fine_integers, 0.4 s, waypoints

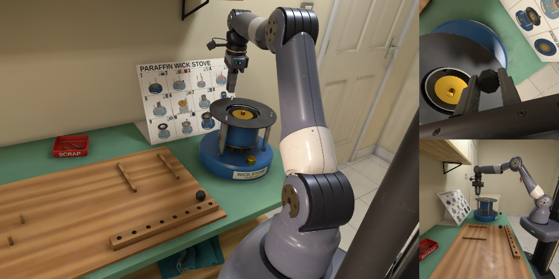R 531 -349 248, 0 0 -100, 74 -67 0, 28. Base. Camera -44 524 650, 51 -69 -51, -77 -64 10
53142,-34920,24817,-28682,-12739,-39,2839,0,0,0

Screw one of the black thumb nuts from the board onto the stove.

53477,-35439,24628,-28733,-12769,-50,2044,2,0,0
